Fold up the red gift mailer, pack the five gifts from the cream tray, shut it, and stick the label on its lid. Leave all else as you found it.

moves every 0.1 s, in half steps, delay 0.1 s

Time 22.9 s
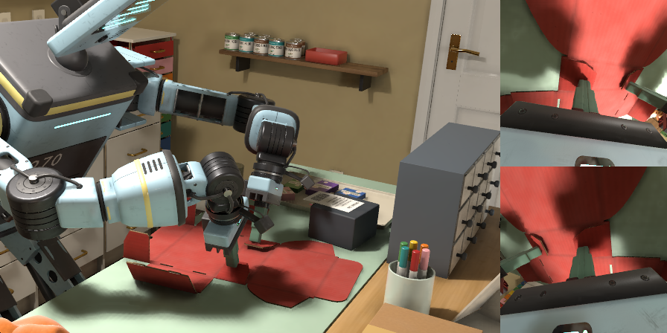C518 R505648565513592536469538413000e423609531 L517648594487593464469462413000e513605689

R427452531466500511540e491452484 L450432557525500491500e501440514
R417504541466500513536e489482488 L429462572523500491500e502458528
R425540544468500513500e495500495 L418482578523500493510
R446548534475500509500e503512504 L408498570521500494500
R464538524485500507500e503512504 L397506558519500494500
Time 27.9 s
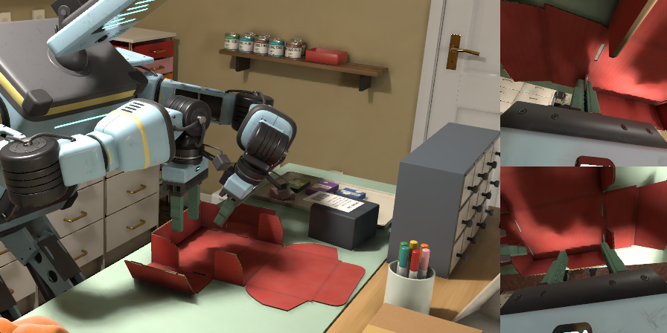C518 R479635578504600499466500406069e421595527 L497648612458590514466500406003e512602680

R453496538490500471500
R470500524494500483500
R491500508499500494500
hold
hold
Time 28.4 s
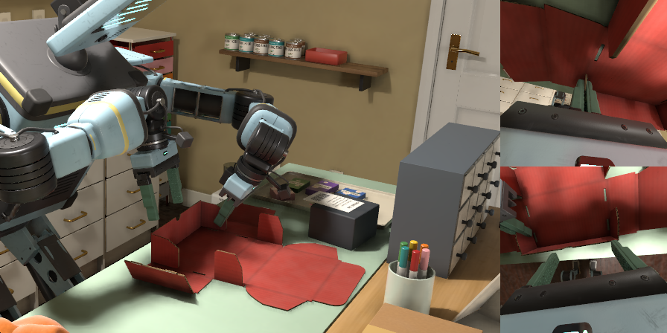C518 R470633585523597492466500406098e417593525 L497648612458590514466499406003e512602681

R500500500
hold
hold
R508514500500504500500
R515528501500510500500
R513536502
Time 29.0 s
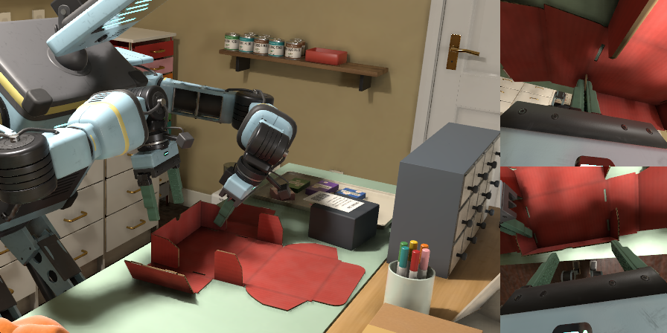C518 R470634585523597492465500406098e418594525 L497648612458590515466500406003e512602681

R506534501
R500522500
R500520500 L496510501500500498523
R500520500500500502500
hold
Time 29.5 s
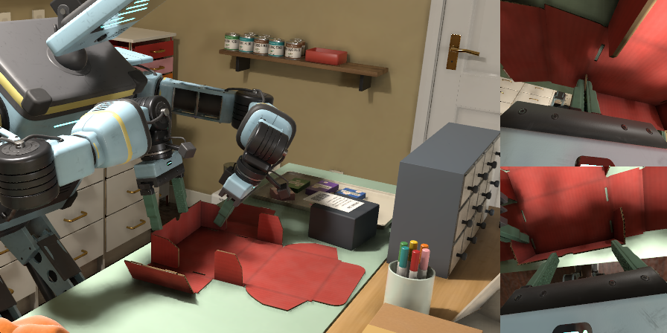C518 R472638585523597491462500407098e419596526 L497649613459590514466500406008e512602681

hold
L505492497500500500505
L523450493499504494500
L538412488496512489539
L545418489489528486500e497430486
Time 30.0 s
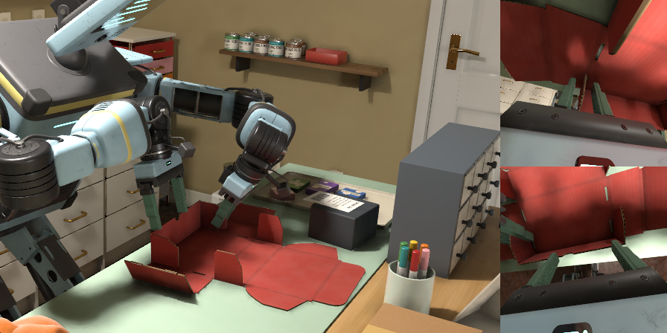C518 R471638585523597491462500407098e419596526 L498645612461591515465500406031e512600680

L544448493485544485500e497442495
R502520500 L542472496482552483500e498468500
L538486494482554483500e499480504
L536492495483554485500
L534494495483556485500
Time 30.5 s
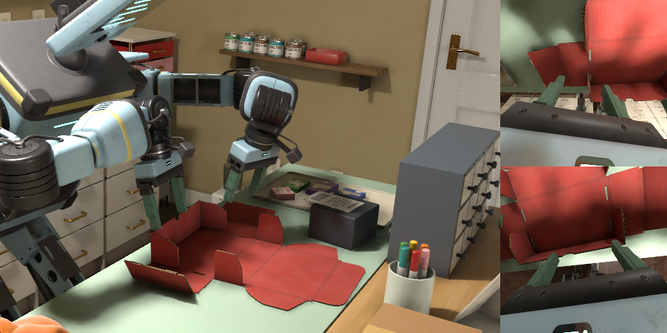C518 R471638585523597491462500407098e419596526 L508631610480597513432496427070e511588679

L534496495483556487500
L533496491483556487512
L530498488485556489500
L530502486488556492500
L529506482493558495500e499498494
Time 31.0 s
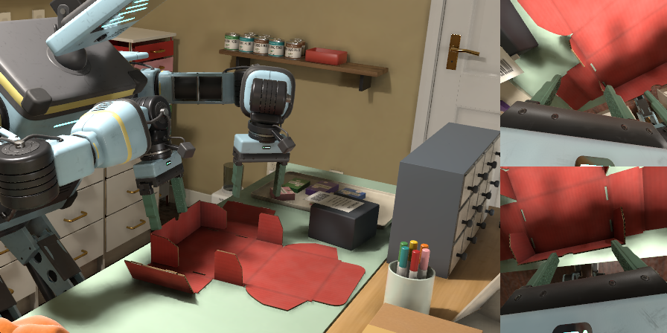C518 R471638585523597491462500407098e419596526 L517630609497600504404498472082e512587682

L526508478495558497500
L523512475498558498500
L521518475500556500500
L518526480500546500500
L513532485500530500500
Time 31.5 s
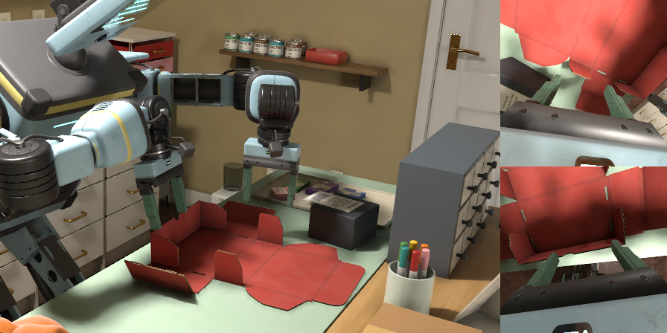C518 R471638585523597491462500407098e419596526 L523632603500600500403500525082e511589678

L507524493500514500500
L504510497
hold
L502502500
hold
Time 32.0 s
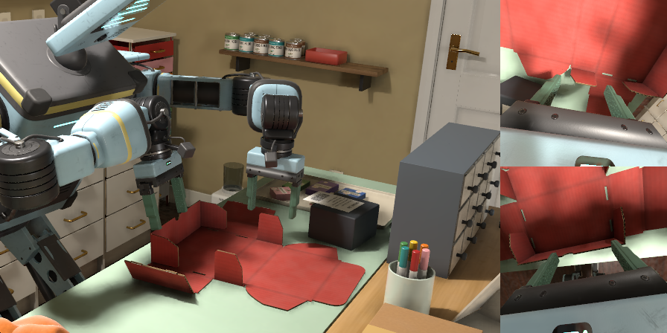C518 R471638585523597491462500407098e419596526 L525636601500600500408500538082e511591676

hold
hold
L504504499
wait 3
L501532494
L498560492e500524500
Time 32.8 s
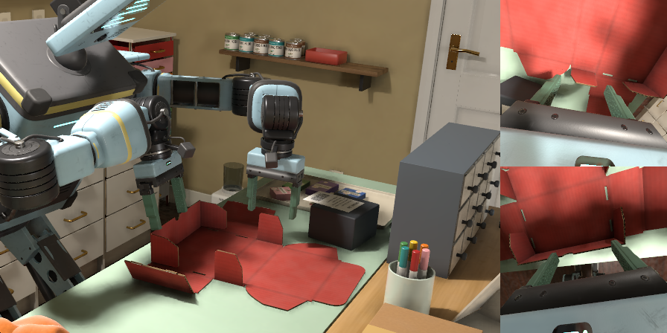C518 R471638585523597491462500407098e419596526 L525637601500600500408500538082e511591676

L497556495
L496532499
L490516502
L487502507
L485488507501500504500
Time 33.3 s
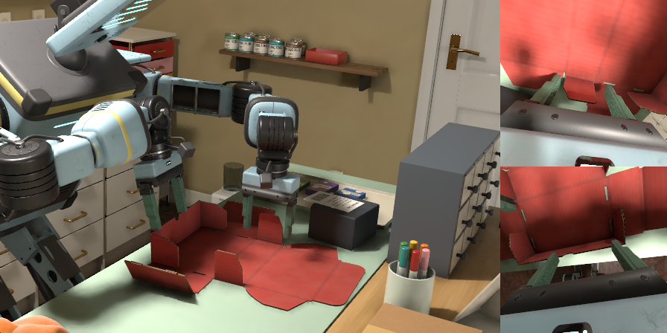C518 R471638585523597491462500407098e419597526 L523647601500600500408500538082e511596676

L485476507502500508500
L481472508504500511500
L475472509507500513500
L469474510507502515500
L468478513507502515500
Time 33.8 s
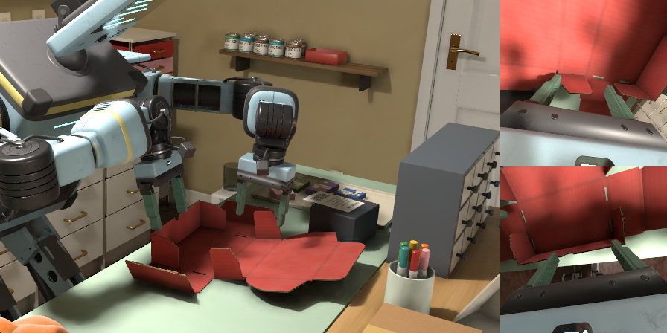C518 R471638585524597491463500407098e419596526 L518640603493600503408493538083e511594677

L464486515504500511500
L462492516e503494516
L460500516
L462508516502502502500
L464516515499502496500
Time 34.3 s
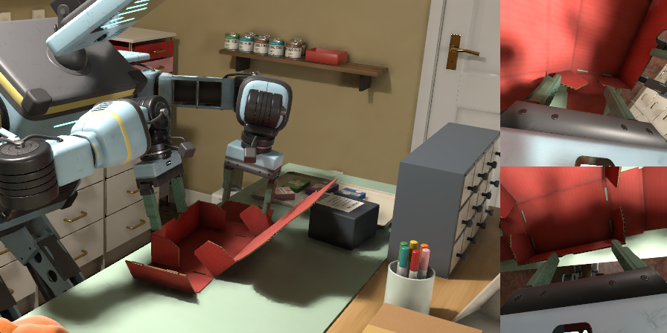C518 R471638585524597491463500407098e418596525 L510635606490599504408489538082e512591680

L468522513496500491500
L477526509496500491500
L489528504497500495500
L496532501500500500500
R504514497501502504460 L498534500
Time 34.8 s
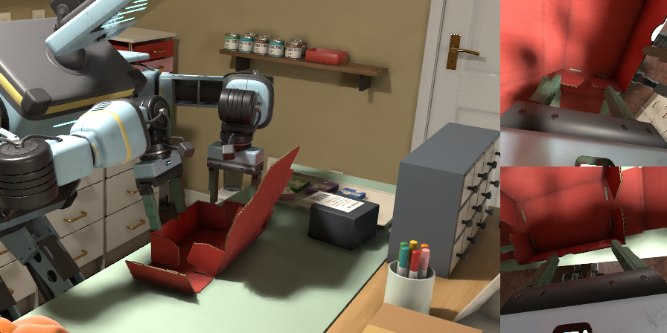C518 R471638585524597491463500407098e418597525 L504636608502600499408503538082e513591684

R505486485504504509460 L500534502
R506456468507504515460 L500534502
R500456441509502514460e466476472
R491482416508500511460
R489500404509500506460
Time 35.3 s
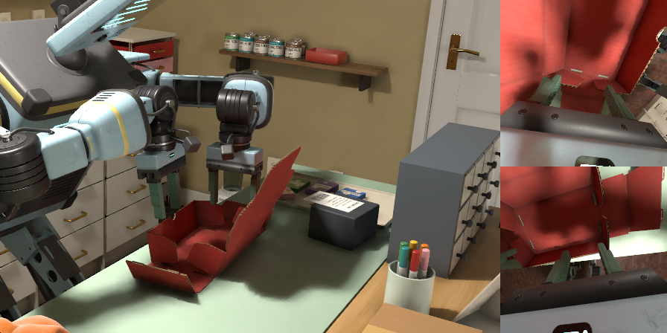C518 R471631577515599495462501408045e415593523 L504637608504600498408504538082e513591684

R491504404509500506462
R491504404507498507500
R489504404507498507500
R488504402507500507500
R490506402507500507500e453500481
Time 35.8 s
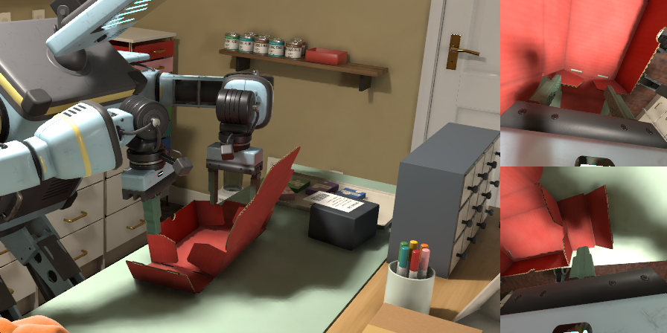C518 R467632554510599503462506408000e399596513 L504637608504600498408504538082e513591684

R491510406509500506500e460500486
R492518412511500504500e467504488
R498542431514500499500
R505564452518500496500
R509562472515500495500
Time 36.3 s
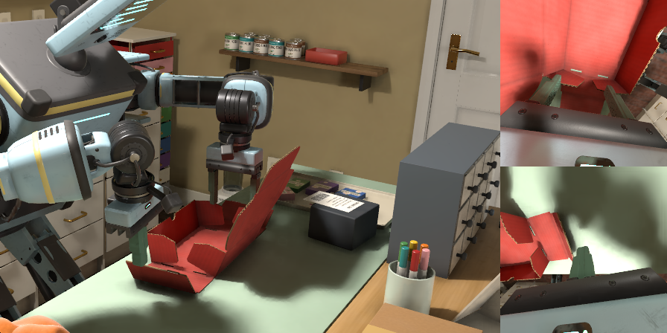C518 R465638529507599515462517409000e388598509 L504637608504600498408504538082e513592684

R507546484511500496500
R505524493505500497500
R504510497
hold
hold
hold
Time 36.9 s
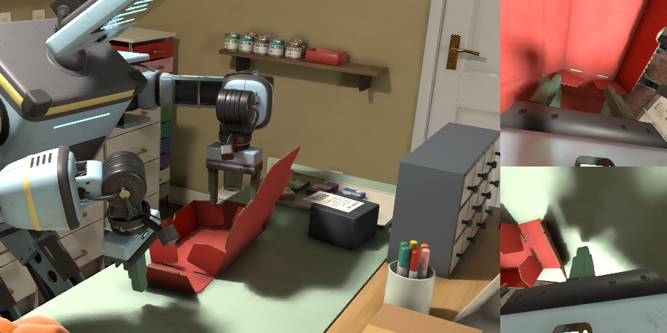C518 R465646527509597522463524410000e385604508 L504637608504600498408504538082e513592684

hold
R506504499
hold
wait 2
R510524510509500496500 L496536503504500507491
R517540523519498492500 L495538503503500505482
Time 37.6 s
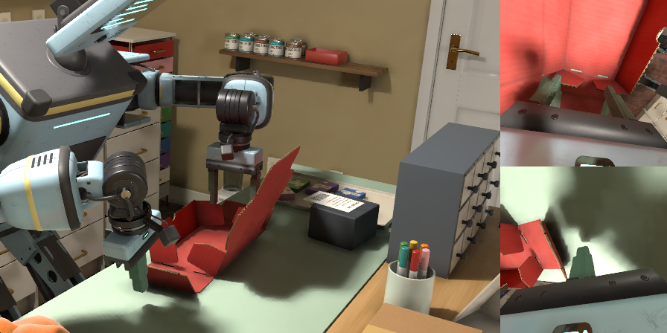C518 R466646527510597523463525410000e385604509 L504637608504600498408504538082e513592684

R521534534523498491500 L495538503503502504500
R522512540521498492500 L496534503501502504492
R514504530 L497536505
R506502511504500499500 L497534505501500504500e501508504
hold
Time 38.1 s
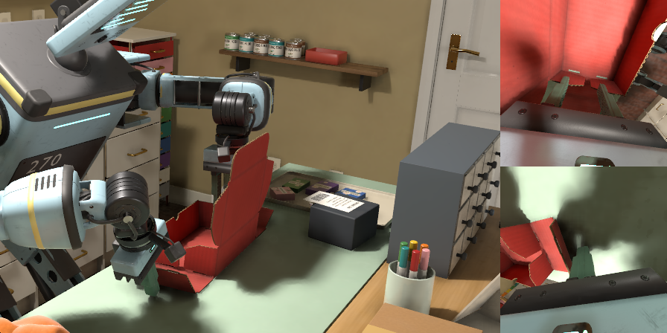C518 R470652535515592537466540415000e385610509 L503638609505600497408505538054e513592685

hold
R502502500
L499532504503500504500
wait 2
R510498518509500496500
R516492538517500492500
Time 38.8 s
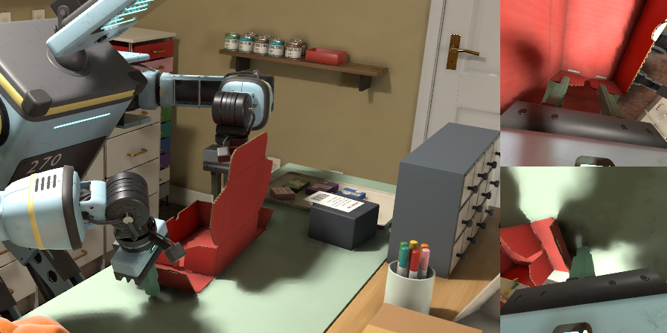C518 R470652535515591538466541415000e385610509 L503638609504600497408505538054e513591685

R516474538
R514456528500500500500e516478501
R514450528493500504500e527468503
R515454534491500506520e532470506 L498532502
R517462533495500503500
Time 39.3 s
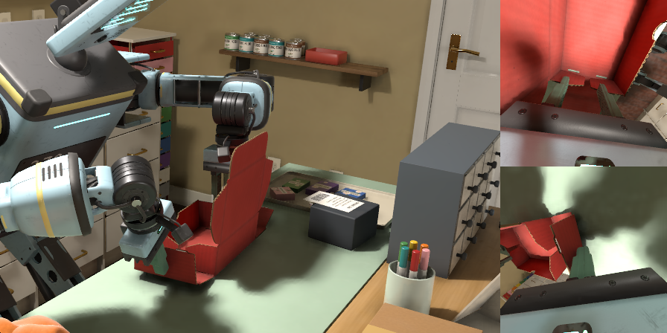C518 R473644543517589542467545417000e389608510 L503638609504600498408505538054e513591685

R517474531498500500527
R517488531
R518498537
R520504549497500496500
R522506557493500495497
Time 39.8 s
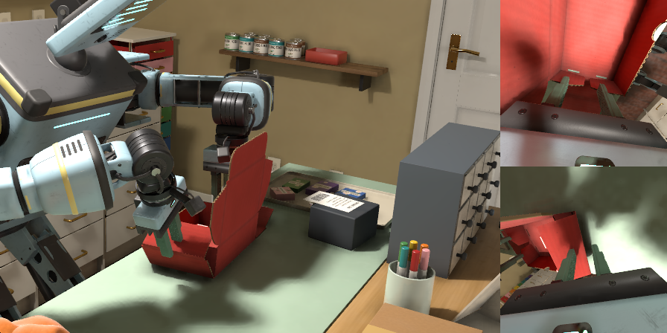C518 R477637553516591539466542416030e396605512 L503638609504600498408505538054e513591685

R519506553491500496500
R515508542487500497496
R508518521474502501500
R501532506462502506497
R498540502460504506500e532480516
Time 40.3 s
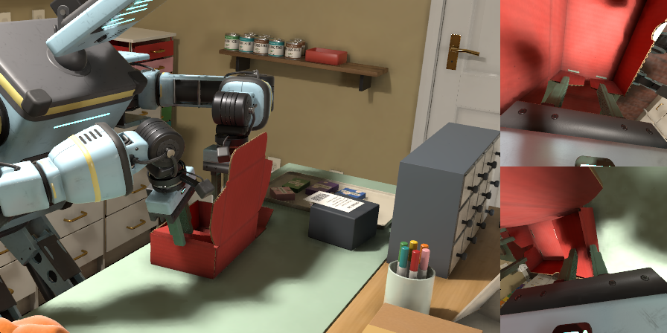C518 R480638564520594527467532411024e403603515 L503638609504600498408505538054e513591685

R499540504467504507497
R500528502482502504500
R503516504494500501500
hold
hold
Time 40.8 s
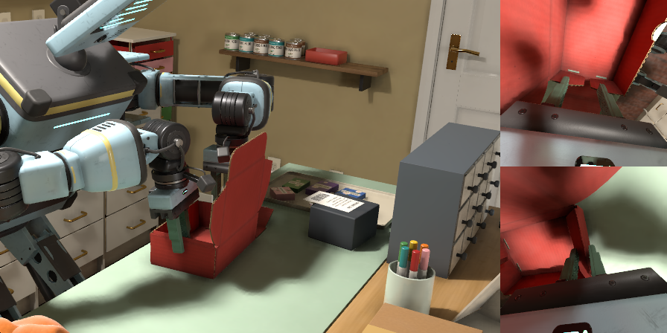C518 R480643564517599502464508407020e409599518 L503638609504600498408505538054e513591685

R502506491486472493530 L500534502502500502497
R504498481470444484540 L500534502500500500500
R507488476461432479540
R511484482458432482532e486476493
R515482495457432488500e498470498 L501532504502500502500
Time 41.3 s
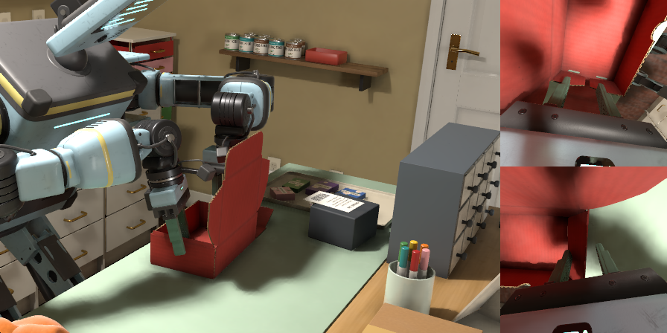C518 R481642561528596492496493400052e406598517 L503638609505600497408506538049e513591685

R520484506456436497500
R520490510461442508500
R518496509464452515500
R515508505474472513500
R511516502483488508500
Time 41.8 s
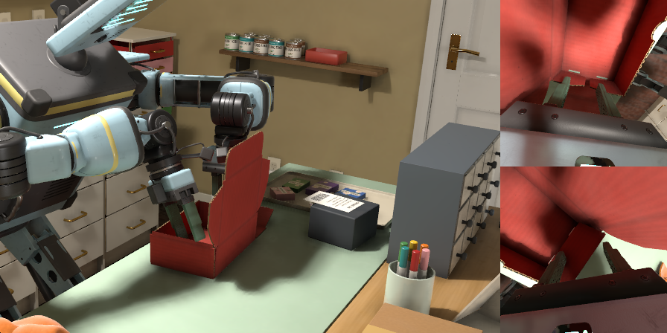C518 R485638563538590477549460422070e410591520 L503638609506600497408507538049e513591685

R506526501491492504500
R500534500493490506500
R496536499495488505500
R494544499495486507500
R494544499500490508500
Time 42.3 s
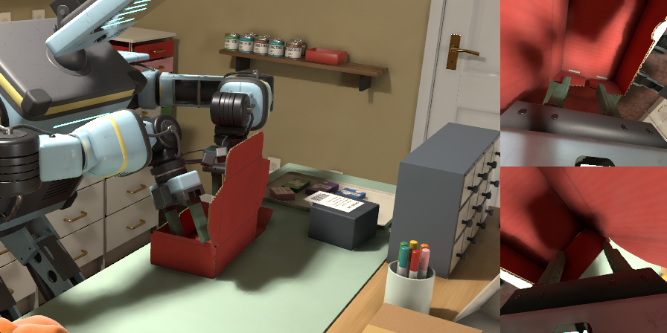C518 R486641564538588472558454433071e414591522 L503638609506600497408507538049e513591685

R496538501
R500516500510506510500
R504494501512510508500e505490505
R504490501511508506500
R504492499507502505500
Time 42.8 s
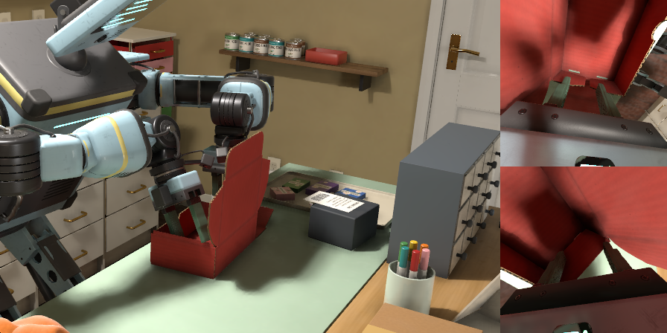C518 R486641564538588471559453435070e414590522 L503638609506600497408507538049e513591685

R499500494497490507500
R496500491491478508500
R494502489490474510500
R494504489489476508500
R496508489493484506500
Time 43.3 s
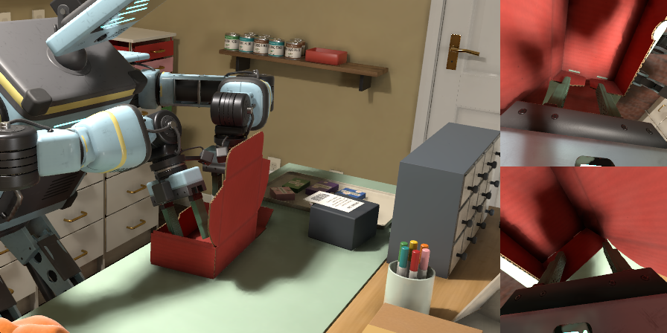C518 R485639564537589473569455444070e413588521 L503638609506600497408507538049e513591685

R497514486495492505500
R497524486495494505500
R495536487493494504500
R493542485493494504500
R491542487493494506500
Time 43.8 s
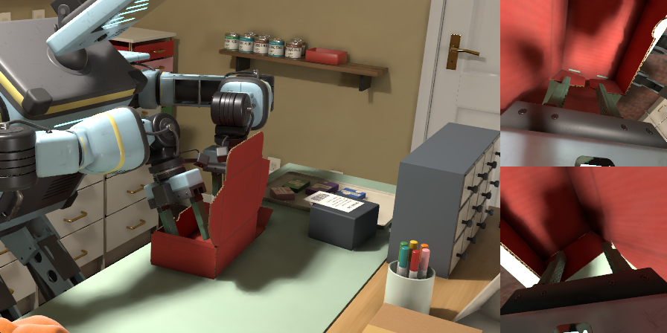C518 R484641564537589474575455452070e412589521 L503638609506600497408507538050e513591685

R491542487
hold
hold
hold
hold
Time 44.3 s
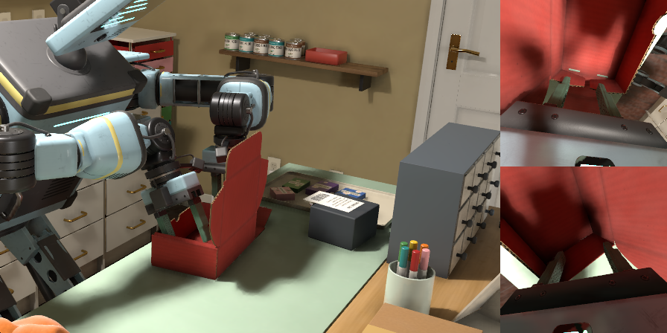C518 R484642564541587471576450458071e412590521 L503639609506600496408507538050e513591685

hold
hold
hold
R503512485511516506500
R511496483516526501500e500496500
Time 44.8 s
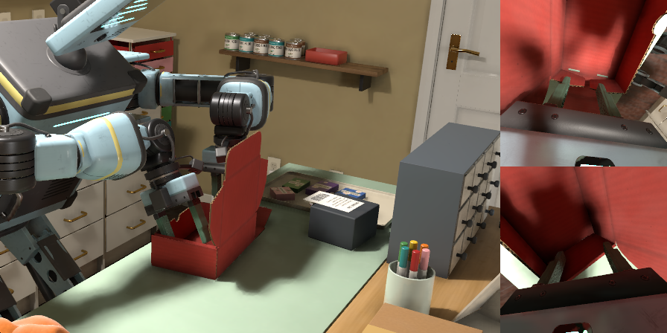C518 R484643564541587471576451459071e412590521 L503639609506600497408507538049e513591685

R511488482516528499500
R505486487510520500500
R503490495
hold
R502502498498496502500
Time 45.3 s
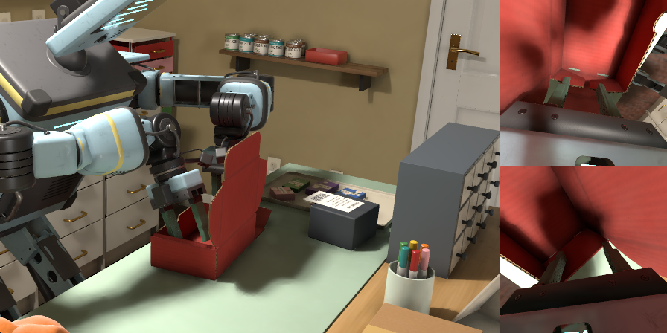C518 R485640562537589474568455442070e412589521 L503639609506600497408507538050e513591685

R501502496495490505500
R499504494493486506500
R499506494495486503500
R501504494496492503500
R501504496
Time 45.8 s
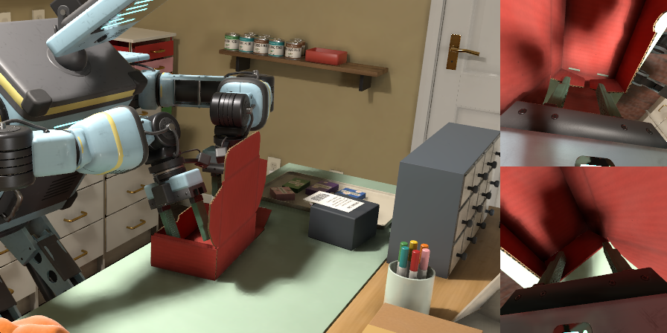C518 R485640562537589474574455450070e411588520 L503639609506600497408507538050e513591685

hold
hold
R501502494
R500502492
R500502492500498500500
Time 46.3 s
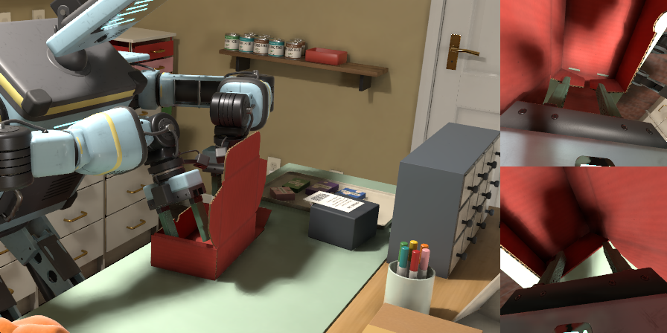C518 R484640561537589474575455451070e411588520 L503639609506600497408507538050e513591685

R500504492498496500500
hold
hold
hold
hold
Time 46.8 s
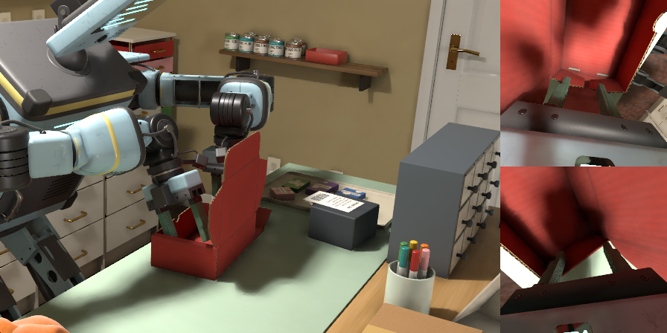C518 R484640561538589474575455452070e410589520 L503639609506600497408507538050e513591685

R503508493496498503500
R503512495496496503500
R501516496496496503500
R501518494
R499518494496498503500
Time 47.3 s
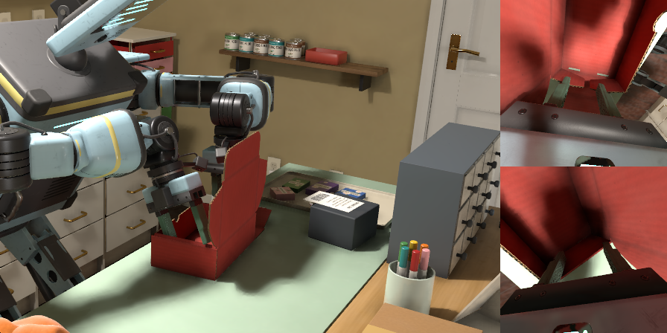C518 R484641561537589474577455455070e410589520 L503639609506600497408507538050e513591685

R499520494498498502500
R499524494498498502500
R497526495499498504500
R497526495
hold
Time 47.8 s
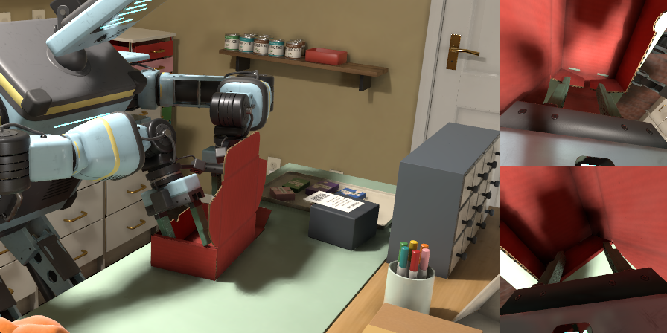C518 R484642561539588473577453457071e410590519 L503639609506600497408507538049e513591685

hold
L500528498503496504500
L499528494503494504500
L498526492503494504500
R497520495 L496524491503494504500
R501500496507508505500 L496524493501496504503
